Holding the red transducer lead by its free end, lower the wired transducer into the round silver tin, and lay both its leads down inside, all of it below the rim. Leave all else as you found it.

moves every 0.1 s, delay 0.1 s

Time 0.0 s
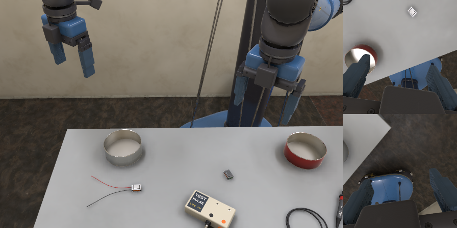C541 R442600413500600500417500556094e489554476 L550600374500600500417500556094e594565436

hold
B502500503
B507501511
B514501521
B521502531
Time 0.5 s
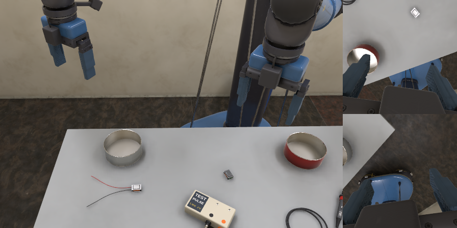C541 R443599406500600500415500553094e488554470 L553600371500600499415500553094e595565434

B526502538
B529503542
B530503544
B529504544
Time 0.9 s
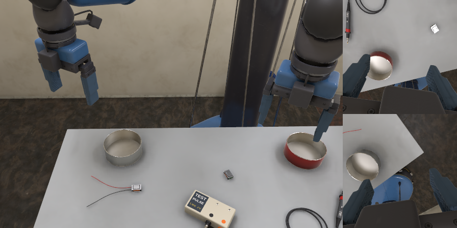C541 R450600378500600500409500542094e487554449 L563601357500600500409500542094e597565426

B526503541
B522502534
B516501525
B510501516
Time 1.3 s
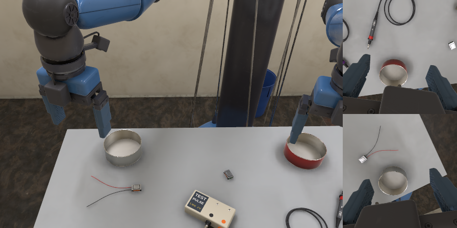C541 R460600357500600500405500532094e489553431 L574601348500600500405500532094e601565420

hold
hold
hold
hold
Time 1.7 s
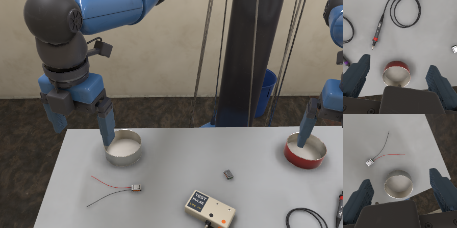C541 R461600355500600500405500531094e489554429 L576600348500600500405500531094e601565420

hold
hold
R499507500500488500460
R499514501500475500460
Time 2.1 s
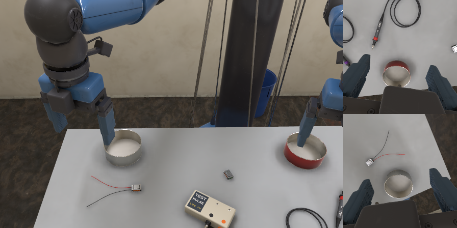C541 R461601355500600500403500524094e489554429 L576601348500600500405500531094e601565420

R498519502500467500460
R498521502500462500500 L500499501
R498524502500458500460
R497527502499456500460
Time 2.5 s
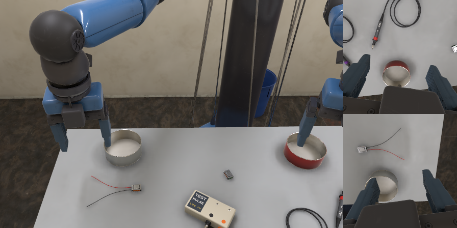C541 R460611356500600501406500467058e489554430 L576600348500600500405500531094e601565420

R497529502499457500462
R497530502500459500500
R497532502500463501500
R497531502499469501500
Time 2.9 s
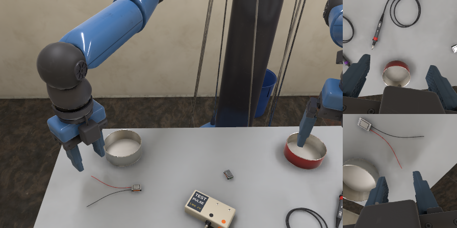C541 R459625357500600501443500418028e488554430 L576600348500600500405500531094e601565420

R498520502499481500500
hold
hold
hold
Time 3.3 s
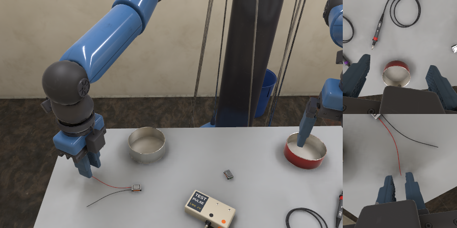C541 R458630357500600500457500410020e488553430 L575600348500600500405500531094e601565420

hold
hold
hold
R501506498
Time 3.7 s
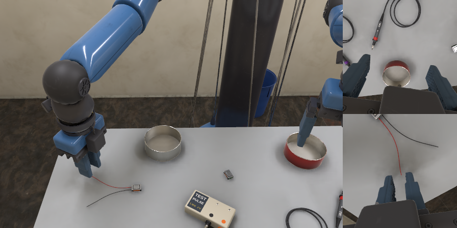C541 R458630357500600500457500410020e488553430 L576600348500600500405500531094e601565420

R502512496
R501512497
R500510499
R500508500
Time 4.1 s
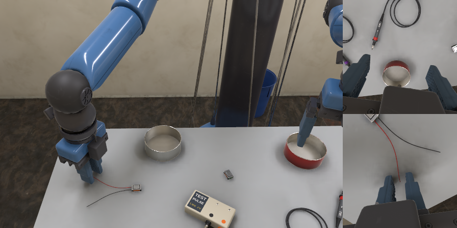C541 R458635356500600500457500410020e487552427 L576600348500600500405500531094e601565420

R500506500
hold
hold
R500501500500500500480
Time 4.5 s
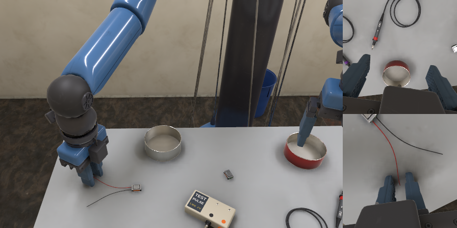C541 R458637356500600500457500410021e487551426 L576600348500600500405500531094e601565420

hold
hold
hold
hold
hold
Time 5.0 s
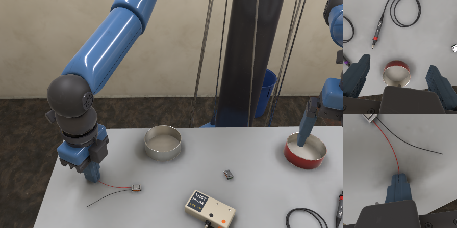C541 R458637356500600500457500410000e487551426 L576600348500600500405500531094e601565420

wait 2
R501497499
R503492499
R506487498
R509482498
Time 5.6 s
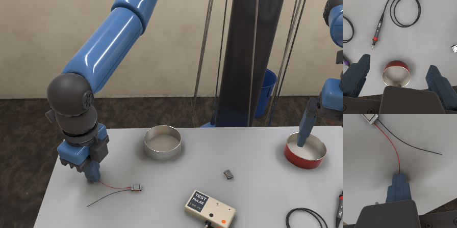C541 R459634356500600500457500410000e488552427 L575600348500600500405500531094e601565420

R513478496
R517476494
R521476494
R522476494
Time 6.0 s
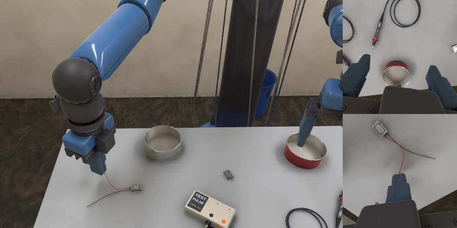C541 R466625354500600500457499410000e492554429 L576600348500600500405500531094e601565420

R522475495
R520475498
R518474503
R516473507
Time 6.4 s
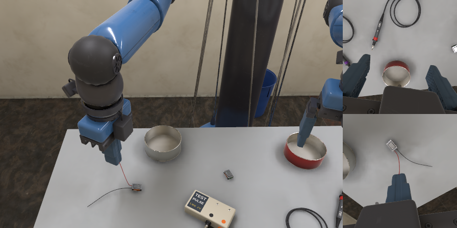C541 R475613353500600500457499410000e496556431 L576600348500600500405500531094e601565420

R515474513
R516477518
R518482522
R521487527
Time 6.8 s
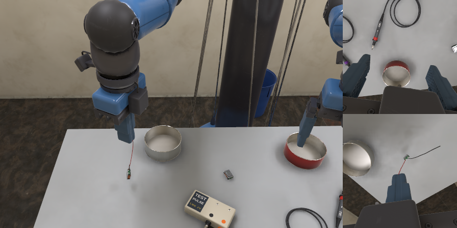C541 R482602359500600499457499410000e499559438 L576600348500600500405500531094e601565420

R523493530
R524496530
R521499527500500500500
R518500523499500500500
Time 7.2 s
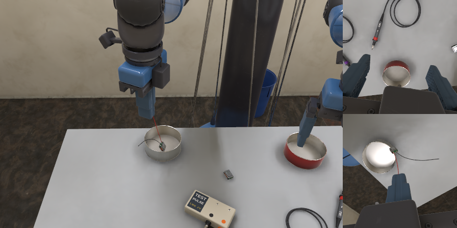C541 R492599372500600499457499410000e503564450 L576600348500600500405500531094e601565420

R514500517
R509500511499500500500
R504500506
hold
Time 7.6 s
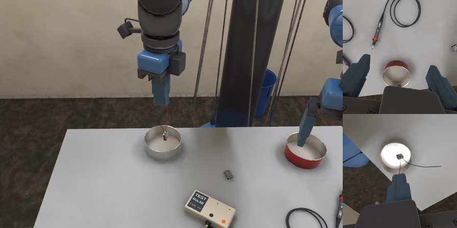C541 R497599379499600497457497410000e505566456 L576600348500600500405500531094e601565420

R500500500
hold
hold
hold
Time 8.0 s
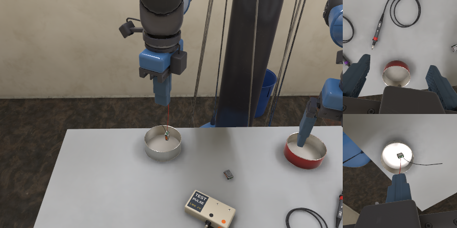C541 R497599379499600497457497410000e505566456 L576600348500600500405500531094e601565420

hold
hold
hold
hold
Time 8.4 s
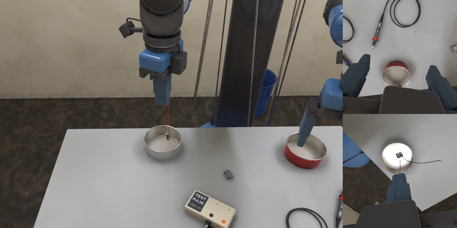C541 R497599379499600497457497410000e505566456 L576600348500600500405500531094e601565420

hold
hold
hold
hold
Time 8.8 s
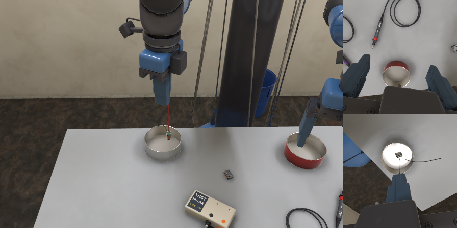C541 R497599379499600497457497410000e505566456 L576600348500600500405500531094e601565420

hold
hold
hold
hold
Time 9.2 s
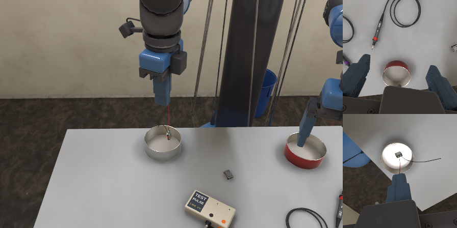C541 R497599379499600497457497410000e505566456 L576600348500600500405500531094e601565420

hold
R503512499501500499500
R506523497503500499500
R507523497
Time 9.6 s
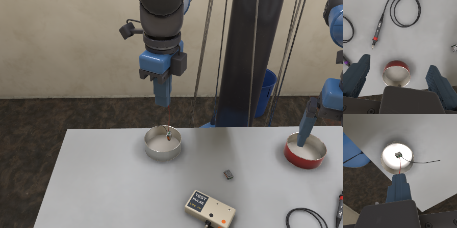C541 R498603379500600499457499410000e505566456 L576600348500600500405500531094e601565420

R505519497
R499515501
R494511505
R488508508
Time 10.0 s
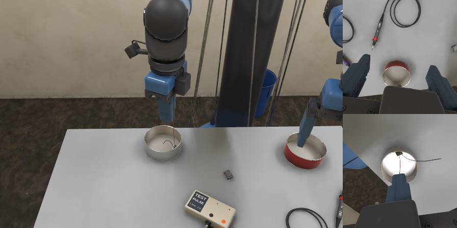C541 R499611378500600500457500410000e505566457 L576600348500600500405500531094e601565420

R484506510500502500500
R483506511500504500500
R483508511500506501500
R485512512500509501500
